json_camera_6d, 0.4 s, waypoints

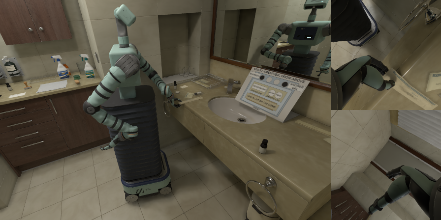R -393 226 1128, -79 10 60, -42 62 -66, 81, tips 13 -10 103, 18 89 104, 3 90 105. L 127 -62 1454, 88 7 46, 26 -90 -36, 19, tips 13 -23 105, 18 -55 106, 3 -56 105. Base. Camera 1028, -6 -86 -50
{"right": {"position": [-0.393, 0.226, 1.128], "rotation": [0.440, 0.777, 0.450, -0.421, 0.621, -0.661], "gripper": 0.081, "thumb": [0.013, -0.010, 0.103], "index": [0.018, 0.089, 0.104], "middle": [0.003, 0.090, 0.105]}, "left": {"position": [0.127, -0.062, 1.454], "rotation": [-0.391, -0.440, 0.808, 0.259, -0.896, -0.362], "gripper": 0.019, "thumb": [0.013, -0.023, 0.105], "index": [0.018, -0.055, 0.106], "middle": [0.003, -0.056, 0.105]}, "base": [0.000, 0.000, 0.000]}

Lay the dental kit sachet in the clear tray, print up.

{"right": {"position": [-0.393, 0.226, 1.128], "rotation": [0.441, 0.777, 0.450, -0.421, 0.621, -0.661], "gripper": 0.081, "thumb": [0.013, -0.010, 0.103], "index": [0.018, 0.089, 0.104], "middle": [0.003, 0.090, 0.105]}, "left": {"position": [0.142, -0.066, 1.460], "rotation": [-0.385, -0.442, 0.810, 0.259, -0.894, -0.364], "gripper": 0.004, "thumb": [0.013, -0.031, 0.105], "index": [0.018, -0.045, 0.106], "middle": [0.003, -0.048, 0.105]}, "base": [0.000, 0.000, 0.000]}
